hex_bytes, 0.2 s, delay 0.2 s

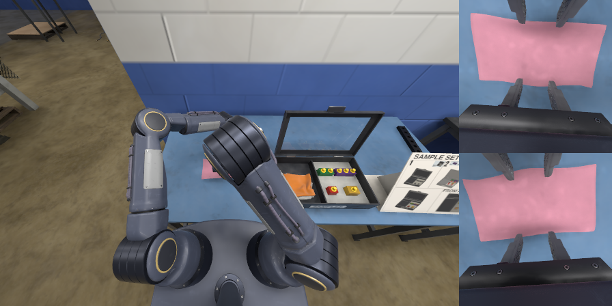R -19 688 365, 1 99 14, 100 0 -2, 45. L -18 688 475, 0 99 -14, -100 0 1, 45. Base. Head 0 54. Camera 743, 0 81 58, 100 0 0

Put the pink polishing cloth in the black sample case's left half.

7F77FA88180080080096C7FA8088847FF80880196D800800800800800
